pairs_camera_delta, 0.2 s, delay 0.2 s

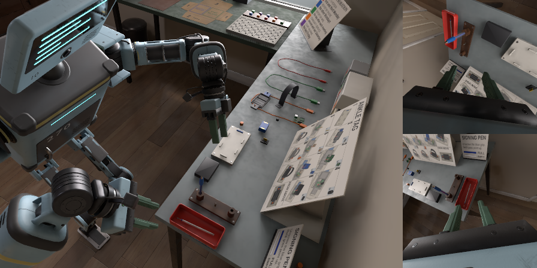R -119 199 640, 61 43 66, 4 82 -57, 38. L 58 7 818, 15 96 23, 42 -27 86, 59. Camera 806, 5 -66 -75

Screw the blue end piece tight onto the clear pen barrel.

R: position x=+0 y=+0 z=+0 | L: position x=+7 y=-12 z=+8 rotation rx=-4.7 ry=+0.8 rz=-0.9
